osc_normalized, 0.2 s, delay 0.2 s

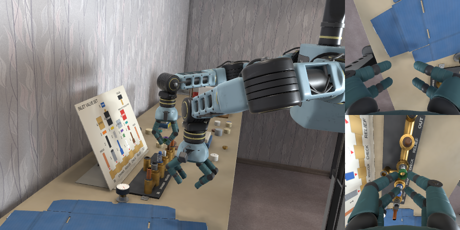R 552 -84 933, 0 0 -100, -99 -17 0, 15, tips 19 -15 131, 19 16 131, -19 12 130, -19 -12 130. L 397 228 921, -1 -1 -100, 98 -17 -1, 37, tips 19 27 111, 19 -27 112, -19 -27 111, -19 27 111. Base. Camera 281 1087 1348, 20 -95 -25, -97 -22 7

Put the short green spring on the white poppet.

[-0.005, 0.012, -0.022, 0.000, 0.000, 0.000, 1.00, 0.000, 0.026, -0.010, 0.000, -0.036, -0.015, 0.000, -0.032, -0.017, 0.000, 0.039, -0.017, -0.067, 0.277, -0.091, 0.002, -0.011, 0.163, 0.32, 0.000, 0.000, 0.000, 0.000, 0.000, 0.000, 0.000, 0.000, 0.000, 0.000, 0.000, 0.000, 0.000, 0.000, 0.000]
